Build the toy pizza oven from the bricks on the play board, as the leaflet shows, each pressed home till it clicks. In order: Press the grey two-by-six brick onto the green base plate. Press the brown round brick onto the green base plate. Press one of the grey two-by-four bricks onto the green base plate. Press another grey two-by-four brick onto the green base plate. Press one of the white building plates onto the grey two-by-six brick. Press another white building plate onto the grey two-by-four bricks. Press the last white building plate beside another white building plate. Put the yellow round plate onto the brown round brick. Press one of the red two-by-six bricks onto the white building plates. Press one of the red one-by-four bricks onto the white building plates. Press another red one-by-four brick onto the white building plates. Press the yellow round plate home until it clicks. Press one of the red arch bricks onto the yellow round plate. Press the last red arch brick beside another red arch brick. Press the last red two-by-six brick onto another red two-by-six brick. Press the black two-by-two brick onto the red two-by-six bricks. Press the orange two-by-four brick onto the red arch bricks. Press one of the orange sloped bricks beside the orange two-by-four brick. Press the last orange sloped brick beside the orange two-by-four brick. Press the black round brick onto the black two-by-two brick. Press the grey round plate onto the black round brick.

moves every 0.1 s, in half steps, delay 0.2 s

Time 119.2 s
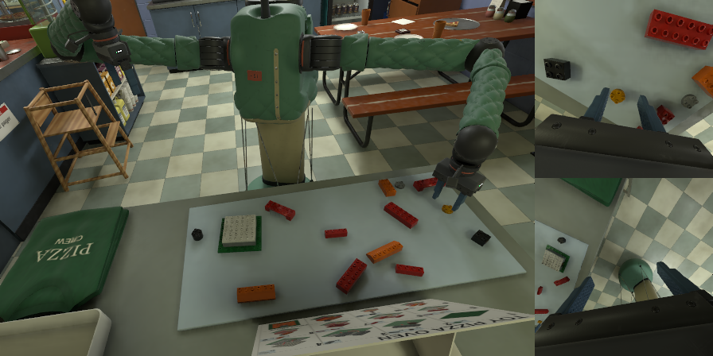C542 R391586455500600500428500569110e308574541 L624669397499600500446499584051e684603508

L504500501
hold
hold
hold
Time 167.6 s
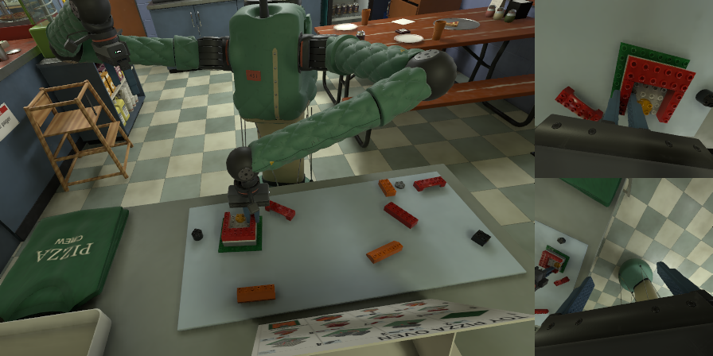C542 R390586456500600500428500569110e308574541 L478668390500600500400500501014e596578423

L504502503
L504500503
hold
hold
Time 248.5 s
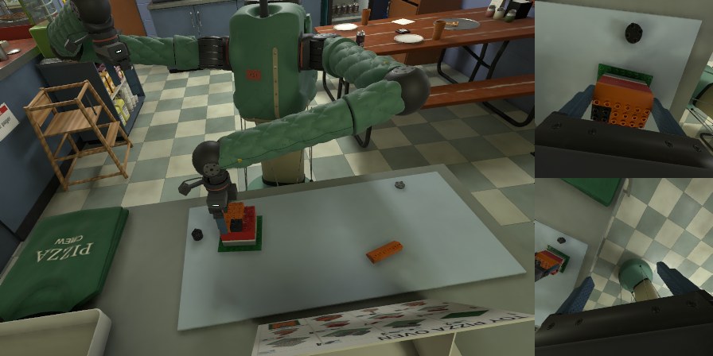C542 R390586456500600500428500569110e308574541 L460659386500600500502500600095e581585418

hold
hold
hold
L502498502500500500510
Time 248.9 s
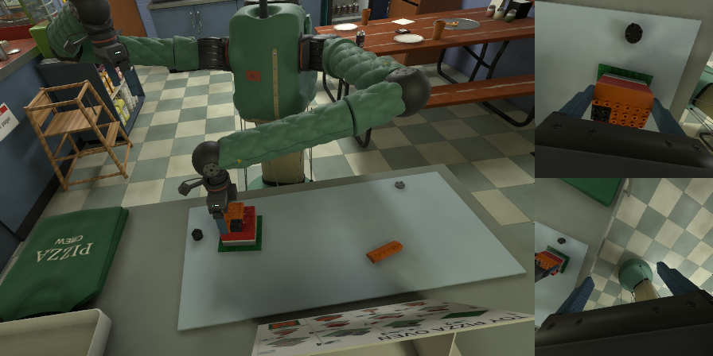C542 R390587455500600500428500569110e308574541 L460659386500600501502499600095e581585419

hold
hold
hold
hold
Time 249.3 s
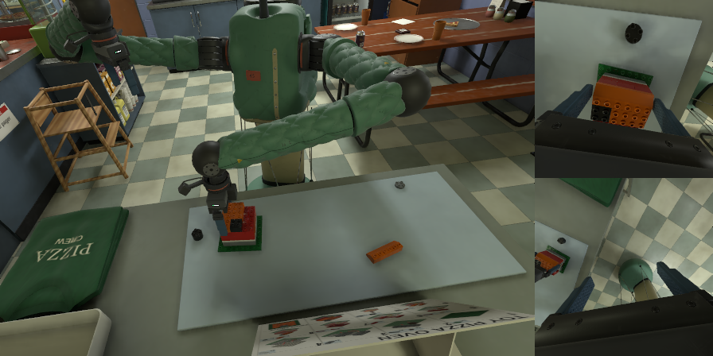C542 R390586455500600500428500569110e308574541 L460659386500600500502500600105e581585419

hold
L504478503500496500500
L504456503500492500500e490486500
L502434502500482500500e489474502
L504422501500472500500e493466505
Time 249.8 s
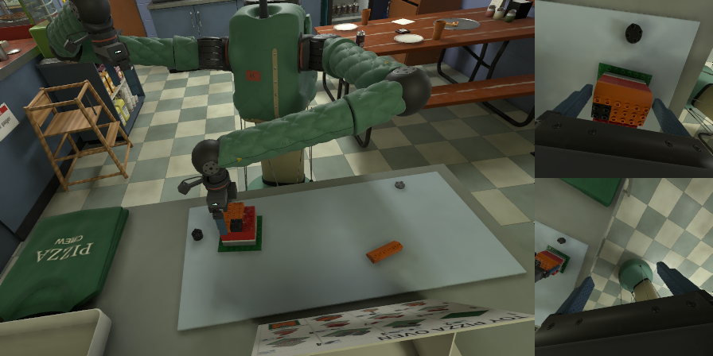C542 R390586455500600500428500569110e308574541 L460657386500600501500499600105e581584419

L512412500500464500500e500460508
L523412496500462500505e508462510
L547422491500460500500e528470513
L570446487500462500500e544484515
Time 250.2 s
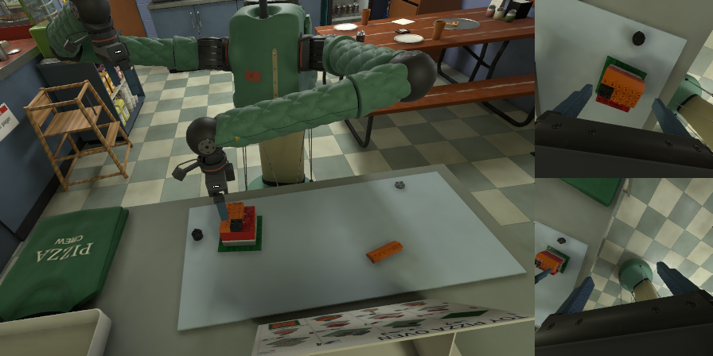C542 R390587456500600500428500569110e308574541 L461641386500600501479499598105e583576420

L589472482500460500500e560494518
L593492481500460500500e564504518
L593510481500462500500e562512518
L593516481500462500500e561514520
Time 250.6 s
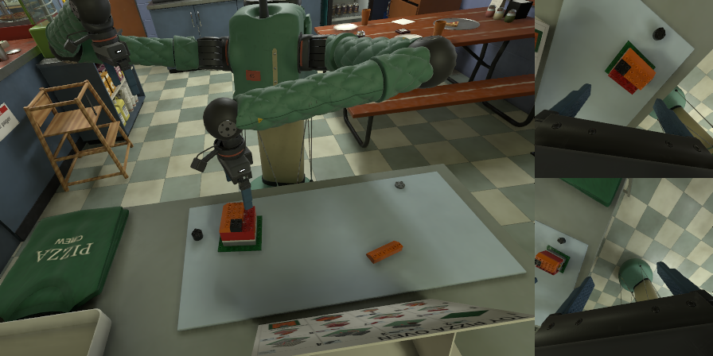C542 R390586455500600500428500569110e308574541 L473631383500600500455500589110e594570425

L591520483500462500500e557518519
L591524483500460500500e559520521
L591528483500460500500e555522521
L591528481500460500500e555522523
